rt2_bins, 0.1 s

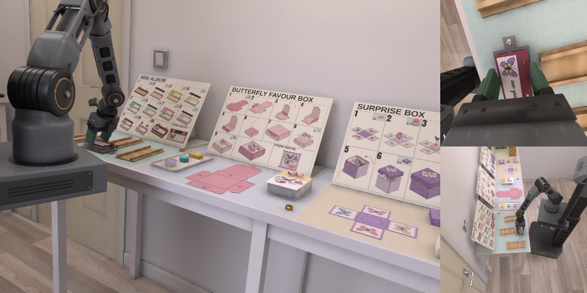R 331 317 41, -12 39 -91, 96 29 0, 57. Camera -195 -920 356, 66 71 -23, 74 -66 9

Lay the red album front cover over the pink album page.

0 128 128 127 128 128 128 127
